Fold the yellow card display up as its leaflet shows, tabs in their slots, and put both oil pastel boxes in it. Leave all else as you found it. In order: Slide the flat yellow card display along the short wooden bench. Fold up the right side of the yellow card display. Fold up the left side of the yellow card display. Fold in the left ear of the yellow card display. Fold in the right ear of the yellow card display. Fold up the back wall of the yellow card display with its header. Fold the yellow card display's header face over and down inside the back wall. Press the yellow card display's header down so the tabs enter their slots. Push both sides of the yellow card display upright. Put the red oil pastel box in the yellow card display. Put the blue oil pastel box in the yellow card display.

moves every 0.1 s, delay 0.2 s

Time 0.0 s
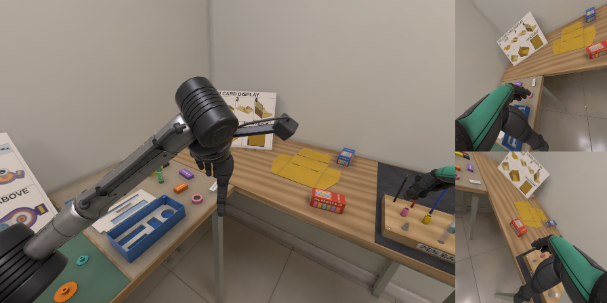C528 R602572322499600500498500600096t515488623i521606624m504606625r487607622l472604602e620506216 L498566333499600499503499400096t515512623i521394624m504394625r487393622l472396602e431565290 E498520

hold
R500497500 L500497499
R500490499e506503497 L500490499e501492498
R500482499501500500500e510501496 L500481499501500500500e503485494
R500474499e510495497 L500474499e506480492
R500471498e508492499 L500471498e509480493
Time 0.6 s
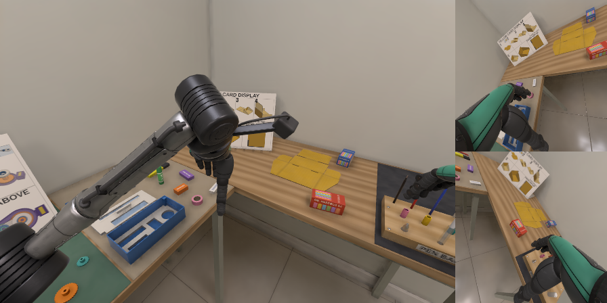C527 R602571323499600500498500600096t515488623i521606624m504606625r487607622l472604602e622509216 L498565335499600500503500400096t515512623i521394624m504394625r487393622l472396602e431565290 E498520

R500474499e506491500 L500474499e508482493
R500478501e505489501 L500478501e506482493
R499480501e505488501 L500480501e505482493
R500479500e504487501 L500480501e505482493
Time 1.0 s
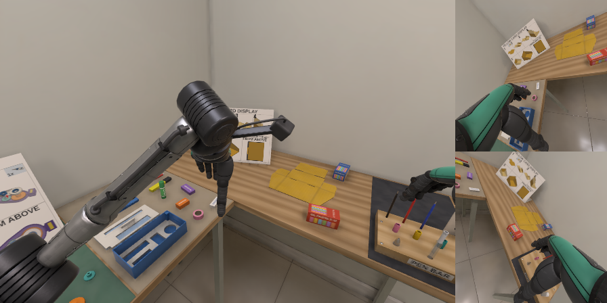C525 R602571327499600501498499600096t515488623i521606624m504606625r487607622l472604602e625516221 L498565339499600500503500400096t515512623i521394624m504394625r487393622l472396602e434568292 E498520

R500479500e504487501 L500479500e505482493
R500479500e504487502 L500479499e505483493
R499478500e503487502 L500479500e507484493
R500482500e503487502 L499483501e507486492
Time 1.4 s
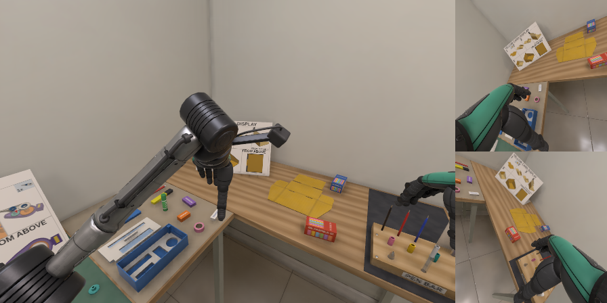C523 R602573331499600501498499600096t515488623i521606624m504606625r487607622l472604602e626521225 L498566342499600500503500400096t515512623i521394624m504394625r487393622l472396602e436570293 E498520

R500488501499500500500e503488502 L499489501499500500500e506491492
R500496501 L500496501e504497494
hold
L500501500
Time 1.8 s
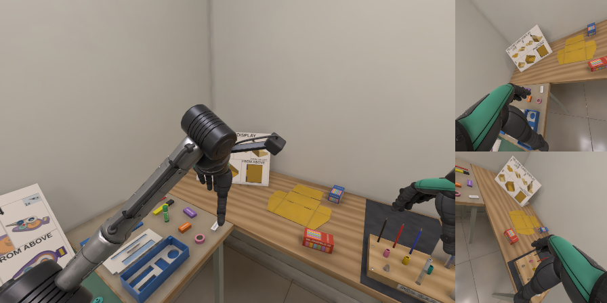C522 R602576334499600500498500600096t515488623i521606624m504606625r487607622l472604602e627525228 L498570345500600499503499400096t515512623i521394624m504394625r487393622l472396602e439575292 E498520

hold
hold
hold
B502500499
B506499498
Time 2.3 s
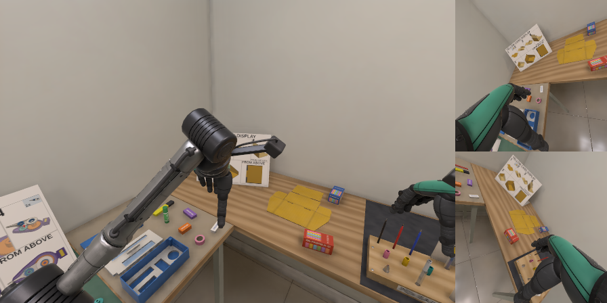C522 R602576333499600500498500600096t515488623i521606624m504606625r487607622l472604602e627525228 L498570345499600499503499400096t515512623i521394624m504394625r487393622l472396602e439575292 E498520

B510499498
B513498497
B516498496
B520497494
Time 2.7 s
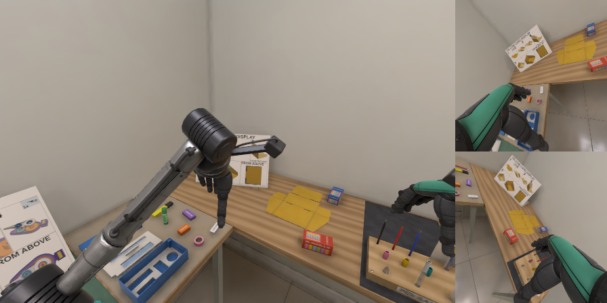C522 R602576334499600500498500600096t515488623i521606624m504606625r487607622l472604602e627525229 L498570345499600499503499400096t515512623i521394624m504394625r487393622l472396602e439575294 E498520

B524497494
B527496493
B530496492
B533496491
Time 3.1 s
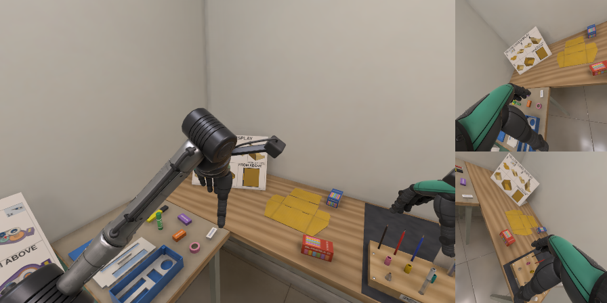C522 R602576334499600500498500600096t515488623i521606624m504606625r487607622l472604602e628525229 L498570345499600499503500400096t515512623i521394624m504394625r487393622l472396602e439575294 E498520

B536496490
B538495490
B540495489
B542494489
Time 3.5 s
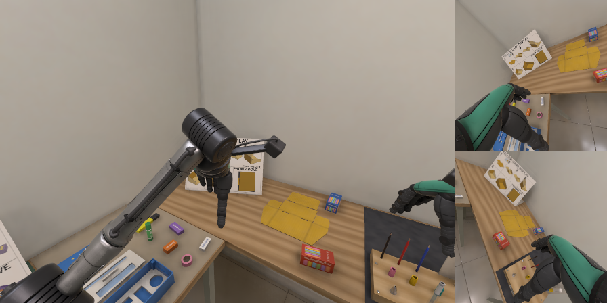C522 R602576333499600500498500600096t515488623i521606624m504606625r487607622l472604602e628525229 L498570345499600499503499400096t515512623i521394624m504394625r487393622l472396602e439575295 E498520

B543494488
B545494488
B546494488
B547494488
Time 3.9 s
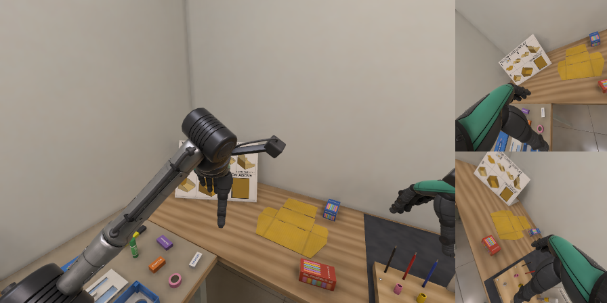C522 R602576333499600500498500600096t515488623i521606624m504606625r487607622l472604602e628525229 L498570345499600499503499400096t515512623i521394624m504394625r487393622l472396602e439575295 E498520

B547494488
B548494487
B548493487
B547493487
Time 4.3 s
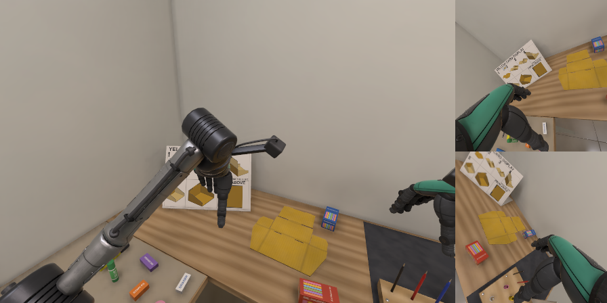C522 R602576333499600500498500600096t515488623i521606624m504606625r487607622l472604602e628525230 L498570345499600499503499400096t515512623i521394624m504394625r487393622l472396602e440575295 E498520

B546494488
B545494488
B544494488
B542494489
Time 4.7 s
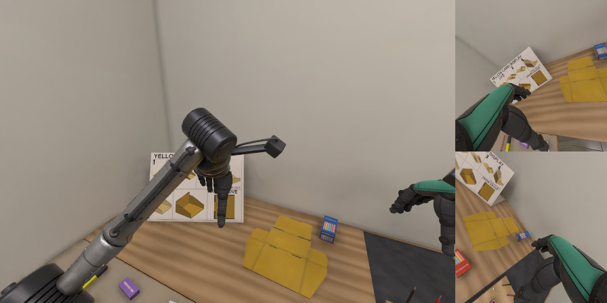C522 R602576333499600500498500600096t515488623i521606624m504606625r487607622l472604602e627525229 L498570345499600499503499400096t515512623i521394624m504394625r487393622l472396602e439575295 E498520

B540495489
B538495490
B536495490
B534495491
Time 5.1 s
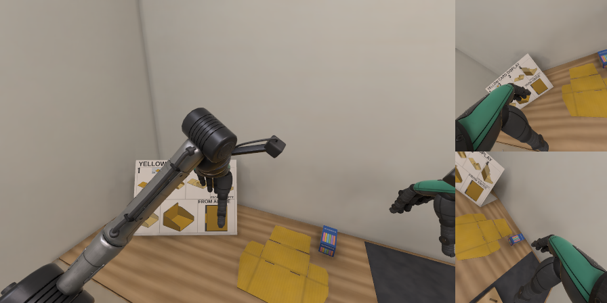C522 R602576333499600499498500600096t515488623i521606624m504606625r487607622l472604602e628525229 L498570345499600499503499400096t515512623i521394624m504394625r487393622l472396602e439575294 E498520

B531496492
B528497493
B524497494
B521497494
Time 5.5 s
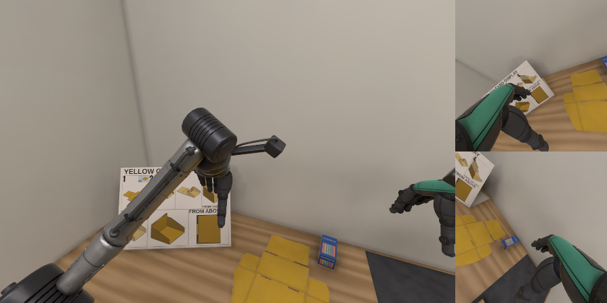C522 R602576333499600499498501600096t515488623i521606624m504606625r487607622l472604602e627525228 L498570345499600499503499400096t515512623i521394624m504394625r487393622l472396602e439575293 E498520

B517498495
B514498496
B510499498
B507499498
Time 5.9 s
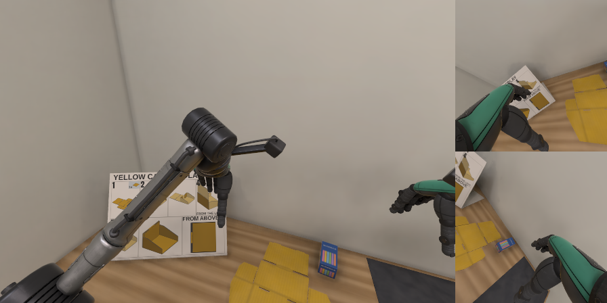C522 R602576333499600499498501600096t515488623i521606624m504606625r487607622l472604602e627525228 L498570345499600499503499400096t515512623i521394624m504394625r487393622l472396602e439575293 E498520

hold
hold
hold
hold
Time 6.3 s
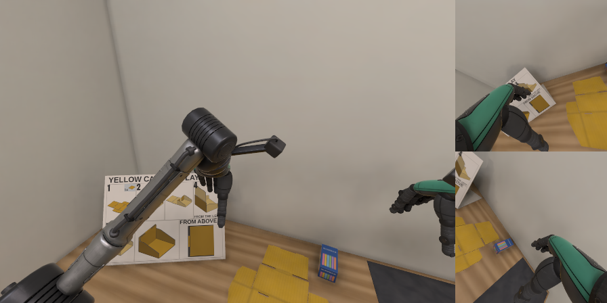C522 R602576333499600499498501600096t515488623i521606624m504606625r487607622l472604602e627525227 L498570345499600499503499400096t515512623i521394624m504394625r487393622l472396602e439575292 E498520

hold
hold
E501509
E502533
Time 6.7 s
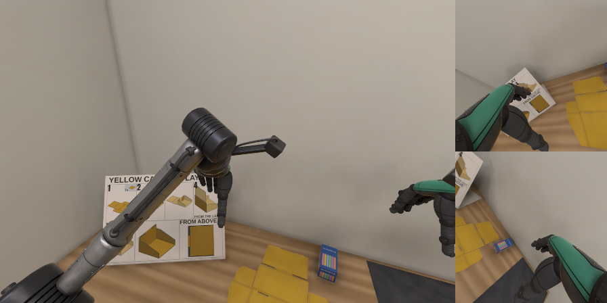C522 R602576333499600500498500600096t515488623i521606624m504606625r487607622l472604602e627525228 L498570345499600499503499400096t515512623i521394624m504394625r487393622l472396602e439575292 E498520

E504565
E506592
E507600
E506585
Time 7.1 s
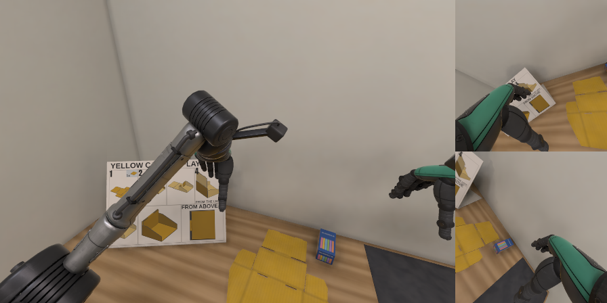C530 R603573333499600500499500600096t515488623i521606624m504606625r487607622l472604602e627522227 L499567346499600499502499400096t515512623i521394624m504394625r487393622l472396602e439572294 E499528

E504555
hold
hold
hold
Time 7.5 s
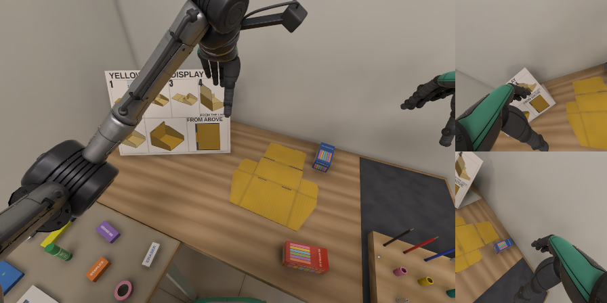C550 R605566334499600500501500600096t515488623i521606624m504606625r487607622l472604602e627515228 L501560349499600499500499400096t515512623i521394624m504394625r487393622l472396602e441565298 E500548

hold
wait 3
Li499500500m500510500r500504501
Li497500500m500534493r500524499l501512505
Li495500500m501554471r501558481l504543504
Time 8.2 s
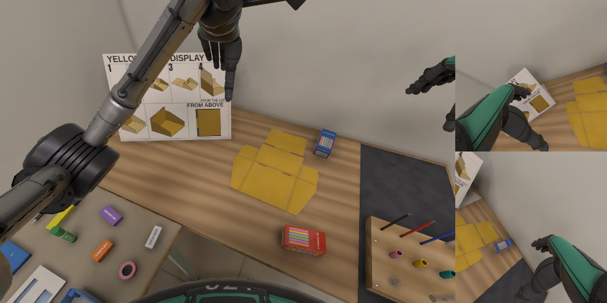C551 R605566334499600500501500600096t515488623i521606624m504606625r487607622l472604602e627515228 L501560349499600499500499400096t515512623i521394624m504394625r487393622l472396602e441565299 E500549

Li495500500m502548457r502558455l507562480
Lm502525463r503536450l505548456
Lr501510469l502520458
Lm500502493l501502479
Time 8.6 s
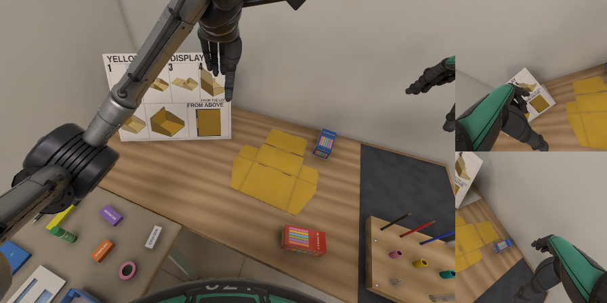C551 R605566334499600500501500600096t515488623i521606624m504606625r487607622l472604602e627515228 L501560349499600499500499400073t515512623i516395624m505453589r489457589l478453595e441565299 E500549

Lm500500495r500500498l500499493
Lm500500496r500499496l500499497
Ll500499497
Rm500498500
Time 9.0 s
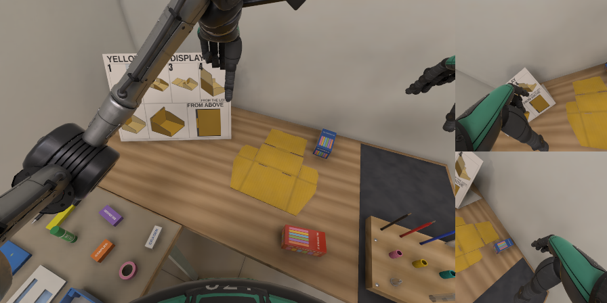C551 R605566334499600500501500600096t515488623i521606624m504606625r487607622l472604602e627515228 L501560349499600499500499400072t515512623i515395624m506456576r490461570l478461562e441565299 E500549

Ri498500500m500481499r500489501l500498501
Ri496500500m500456485r500458494l502476507
Ri495500500m502446462r502437467l506446496
Rm502460457r503451448l507440468
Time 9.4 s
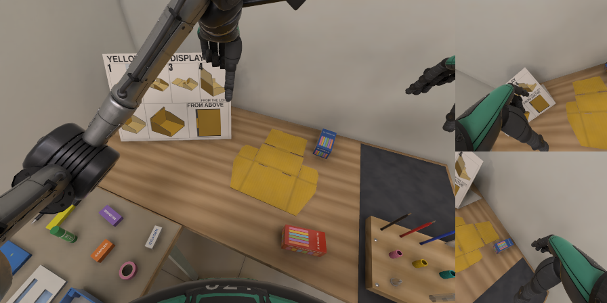C551 R605566334499600500501500600096t515488623i520606624m504593625r487599622l472602604e627515228 L501560349499600499500499400072t515512623i515395624m506456574r490460566l478461559e441565299 E500549

Ri498500500m502484470l505463455
Rl501490466
Rm500499494l500500486
Rm500500496r500500495l500501494
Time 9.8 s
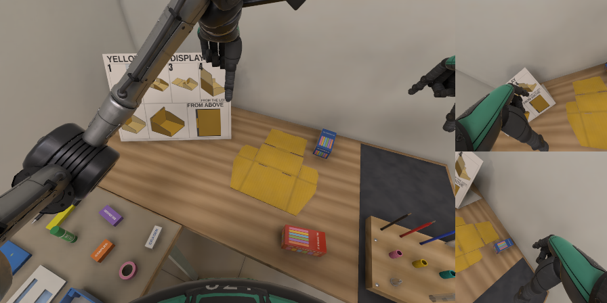C551 R605566334499600500501500600072t515488623i516605624m506544580r490540572l479538570e627515228 L501560349499600499500499400072t515512623i515395624m506456574r490460566l478461559e441565299 E500549

Rm500500497
hold
R499502501
R498507502500500502500
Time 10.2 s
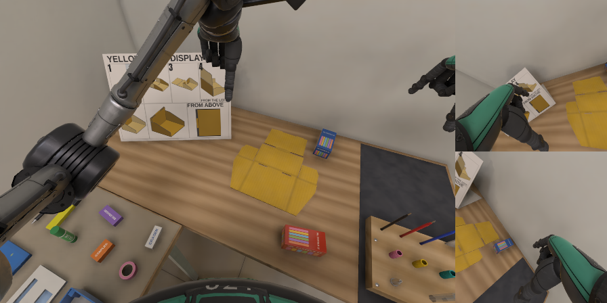C551 R605566334499600500501500600072t515488623i515606624m506544575r490540567l479539560e627515228 L501560349499600499500499400072t515512623i515395624m506456574r490460566l478461559e441565299 E500549

R496514504500500503500e503512504
R493522506500500504500e504519508
R488528509501500505500e504523511
R482534511501499506500e504526513
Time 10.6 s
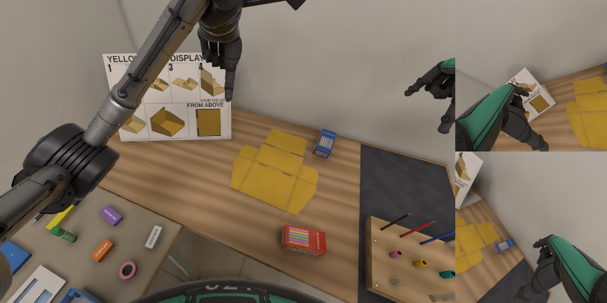C551 R604570336496600500501500600072t515488623i515606624m506544575r490540566l479539560e629519230 L502560349499600499500499400072t515512623i515395624m506456574r490460566l478461559e441565299 E500549

R474538513500497506500e503529519
R465539515500495505500
R457541515500494504500
R449540515501492503500e496528532
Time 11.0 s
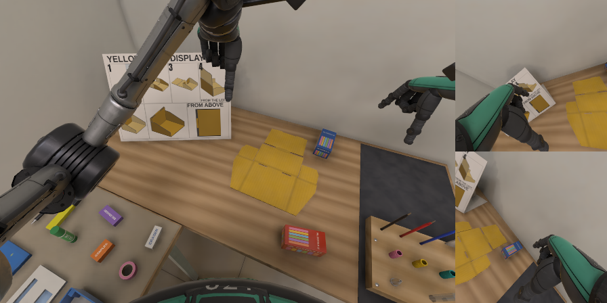C551 R595584340488599500498500600072t515488623i515606624m506544575r490540566l479539560e629530238 L501560349499600499500499400072t515512623i515395624m506456574r490460566l478461559e441565299 E500549

R443538513501489502500e493520536
R439533511502487500500e490514539
R440531507502487498500e488512538
R442528503503486497500e486507537
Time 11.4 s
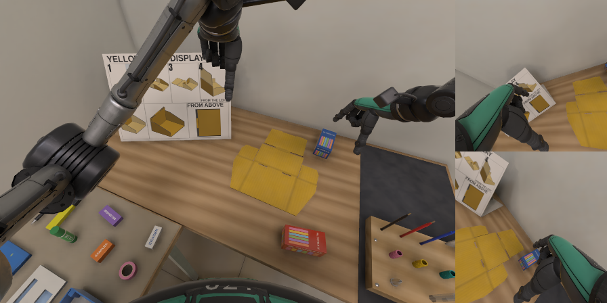C551 R574600346484599498485500599072t515488623i515606624m506544575r490540566l479539560e627540252 L501560349499600499500499400072t515512623i515395624m506456574r490460566l478461559e441565299 E500549

R448524501503486495500e485501536
R455521499503486494500e485498533
R464517497503487494500e485495529
R472514497503489495500e487494523
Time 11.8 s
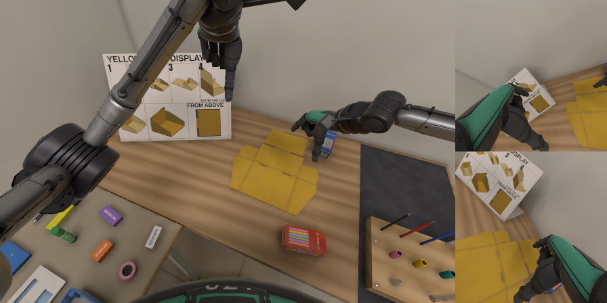C551 R551612347490599498466498594072t515488623i515606624m506544575r490540566l479539560e621541267 L502560349499600499500499400072t515512623i515395624m506456574r490460566l478461559e441565299 E500549

R479511497503491495500e489494518
R485509497502494496500e492496513
R492504498501496498500e495496508
R497502499
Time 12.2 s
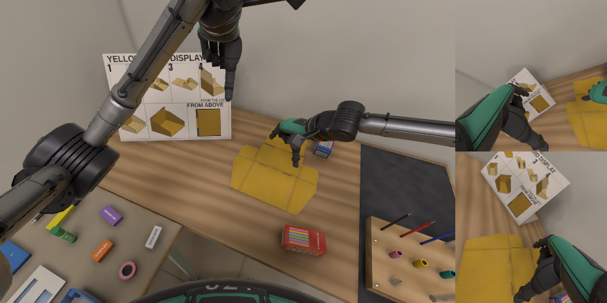C551 R540617346497600501452498588072t515488623i515606624m506544575r490540566l479539560e616539275 L502560349499600499500499400072t515512623i515395624m506456574r490460566l478461559e441565299 E500549

hold
hold
hold
hold
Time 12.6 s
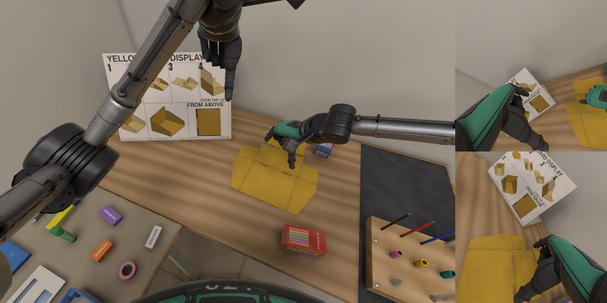C551 R539618346498600502450498587072t515488623i515606624m506544575r490540566l479539560e615538276 L501559349499600499500499400072t515512623i515395624m506456574r490460566l478461559e441564299 E500549

R500506500 L485516489500507500500t500497501i500503501e470508491
R500513500501500499500 L471534479500515500500i500506502e447521478
R499517499 L461544472500519500500t500496501
R498516499 L461543472500519499500t500495501i500506501
R500515500 L463541473500518500500t500494500i500505500
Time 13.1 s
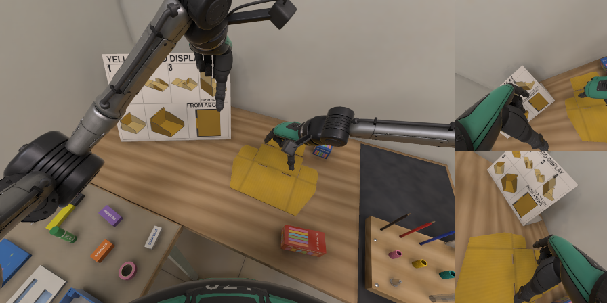C551 R539622346499600502450498587072t515488623i515606624m506544575r490540566l479539560e614540277 L494568344499600500487500401067t515510624i515399625m506456574r490460566l478461559e425572291 E500549

R501514500 L466539474499517500500t500495500i500504500
R501513500 L469537476499516500500t500496500i500503500
R500511500 L470534478500515500500t500495500i500504500
R500510500 L471532479500514500500t500495500
